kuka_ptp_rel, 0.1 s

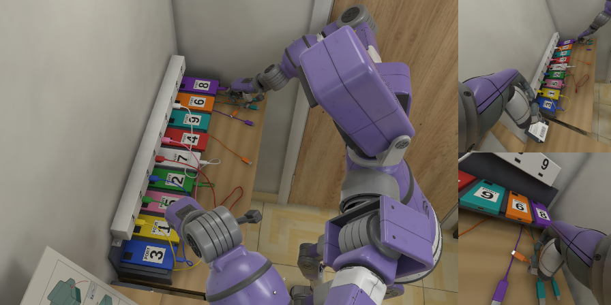R joints 95 89 -117 110 16 -34 97, 410 -451 887, 14 5 -99, 90 -42 10, 5, tips 18 33 107, 18 61 108, 6 44 75, -10 41 66. L joints 138 74 -86 116 112 -79 2, 391 234 1264, 0 0 -100, -71 70 0, 5, tips 17 -32 106, 18 -62 108, 6 -43 74, -10 -41 66. Torso joints 492. Base. Camera 256 595 2078, 10 -57 -82, -98 -17 0

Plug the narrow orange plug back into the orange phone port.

R: PTP_REL {A1 -0.05, A2 0.15, A3 -0.02, A4 0.09, A5 -0.22, A6 0.19, A7 -0.06}
